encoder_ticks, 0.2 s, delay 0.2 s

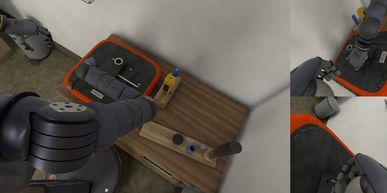R joints 34 26 -75 95 6 -58 20, 491 -50 83, 27 -32 -91, 65 76 -7, 0, tips 17 35 106, 19 55 108, 7 45 65, -10 42 57, -22 41 52. L joints 21 39 -23 125 60 -77 -11, 440 132 300, 6 -9 -99, -54 84 -10, 61, tips 15 -9 125, 21 -85 126, 4 -85 125, -12 -86 122, -27 -88 109. Torso joints 839. Base. Camera 22 -361 902, 43 3 -90, 19 -98 6
2437,2340,1196,3134,2118,1385,2271,0,17,35,106,19,55,108,7,45,65,-10,42,57,-22,41,52,2283,2494,1783,3473,2732,1169,1922,61,15,-9,125,21,-85,126,4,-85,125,-12,-86,122,-27,-88,109,839,0,0,2048

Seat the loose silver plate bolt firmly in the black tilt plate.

2430,2336,1194,3129,2097,1386,2279,0,18,39,105,19,51,106,7,45,65,-10,42,57,-21,41,52,2283,2494,1783,3473,2732,1169,1922,61,15,-9,125,21,-86,126,4,-85,125,-12,-86,122,-27,-88,109,839,0,0,2048
